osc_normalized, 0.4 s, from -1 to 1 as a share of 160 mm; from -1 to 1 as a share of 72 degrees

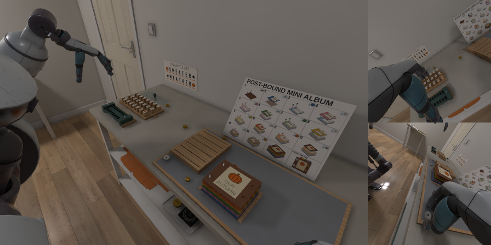R 576 -450 817, 1 2 -100, 21 98 3, 36, tips 21 30 153, 33 86 154, 9 86 155. L 490 526 1084, 0 0 -100, -100 0 0, 119, tips 21 14 152, 30 -130 154, 6 -130 154. Base. Camera 279 -374 1353, 53 65 -55, 76 -65 -3

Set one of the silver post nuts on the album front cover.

[0.000, 0.000, -0.022, 0.000, 0.000, 0.000, 0.39, -0.001, 0.006, 0.000, 0.000, 0.000, 0.000, 0.000, -0.007, 0.000, 0.000, 0.000, 0.000, 0.000, 0.000, 0.000, -1.00, 0.000, 0.000, 0.000, 0.000, 0.000, 0.000, 0.000, 0.000, 0.000, 0.000, 0.000, 0.000]
